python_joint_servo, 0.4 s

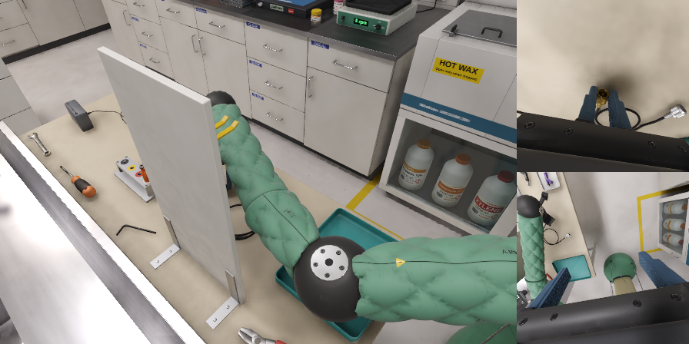R joints 109 9 -74 68 -79 114 -116, 825 99 1383, 0 0 -100, 0 -100 0, 110. L joints 73 37 -71 66 65 -108 -28, 941 407 877, -19 25 -95, -79 -61 -1, 19. Torso joints 654. Camera 412 782 1518, 53 -50 -69, -73 -68 -6
right.servo_j([1.908, 0.166, -1.298, 1.193, -1.371, 1.983, -2.027])
right.gripper.move(0.110)
left.servo_j([1.267, 0.652, -1.237, 1.160, 1.136, -1.877, -0.480])
left.gripper.move(0.019)
torso.move(0.654)

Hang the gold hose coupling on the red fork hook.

right.servo_j([1.909, 0.165, -1.298, 1.192, -1.371, 1.984, -2.028])
left.servo_j([1.277, 0.667, -1.146, 1.210, 1.213, -1.894, -0.217])
left.gripper.move(0.000)
